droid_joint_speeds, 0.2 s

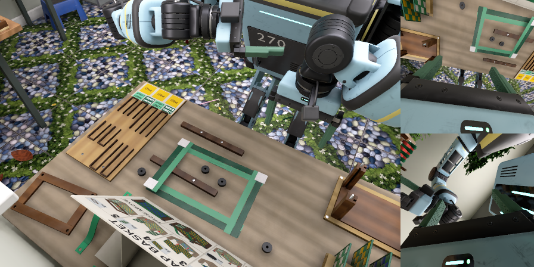R joints 104 37 -62 116 -22 39 -29, 355 31 461, -39 92 8, -78 -38 50, 110. L joints 113 33 -63 111 -84 114 -101, 442 143 292, 0 0 -100, 0 -100 0, 110. Torso joints 403. Base. Camera 881 183 758, -53 -34 -78, -54 84 0

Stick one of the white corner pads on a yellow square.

[-0.14, 0.08, -0.06, 0.06, 0.69, -1.04, 0.93, 0.00, -0.01, 0.00, -0.01, 0.00, -0.01, 0.00, 0.00, 0.00, 0.003, 0.000, 0.000, 0.00]
